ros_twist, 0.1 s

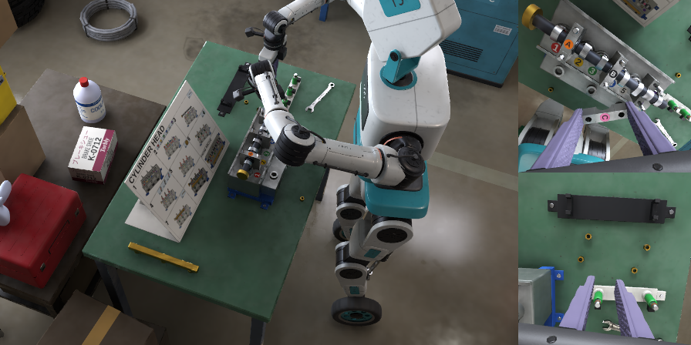R 420 -310 923, 0 0 -100, -35 -94 0, 32. L 386 -30 1024, -21 -11 -97, 47 -89 0, 67. Base. Camera 401 1168 2517, 1 -56 -83, -100 -8 4

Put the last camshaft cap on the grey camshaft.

right_twist: {linear: {x: 0.000, y: 0.000, z: 0.000}, angular: {x: 0.00, y: 0.00, z: 0.00}}
right_gripper: {position: 0.032}
left_twist: {linear: {x: 0.053, y: -0.187, z: 0.051}, angular: {x: 0.05, y: -0.02, z: 1.46}}
left_gripper: {position: 0.057}
cmd_vel: {linear: {x: 0.000, y: 0.000}, angular: {z: 0.00}}
